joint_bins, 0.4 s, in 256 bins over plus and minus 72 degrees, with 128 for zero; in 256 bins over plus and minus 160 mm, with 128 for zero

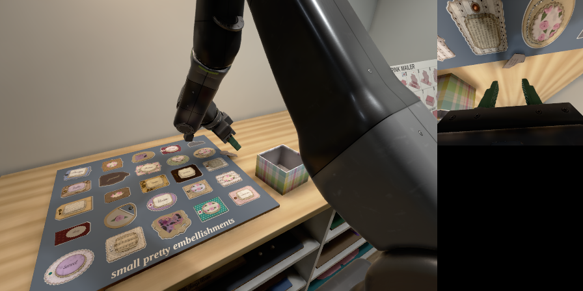R joints -5 54 88 -52 52 -44, 617 -126 58, 6 -61 -79, 100 -1 8, 46. Torso joints 461. Base. Camera 84 215 403, 77 -41 -49, -48 -88 -1

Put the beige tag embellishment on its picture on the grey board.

140 125 114 190 123 66 107 128 128 128 128
